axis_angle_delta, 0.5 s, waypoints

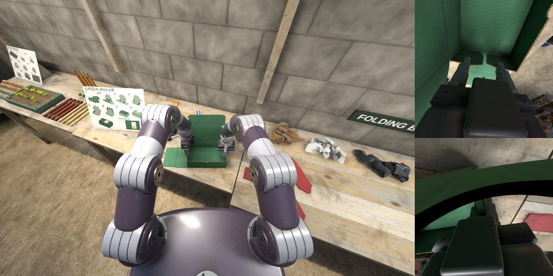R 522 -112 853, 2 -3 -100, -1 -100 3, 14. L 522 117 904, 2 0 -100, -100 1 -2, 61. Base. Head 0 51. Camera 13 -1 1652, 62 0 -78, 0 -100 0

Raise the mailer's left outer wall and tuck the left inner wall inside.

right position: -0.2 0.0 -2.2; rotation: -0.96 0.28 -0.04 1.6; gripper: 0.8
left position: -0.2 0.0 -0.8; rotation: -0.68 0.73 -0.04 0.4; gripper: 6.1
base: 0.0 0.0 0.0
head: -0.1 0.0
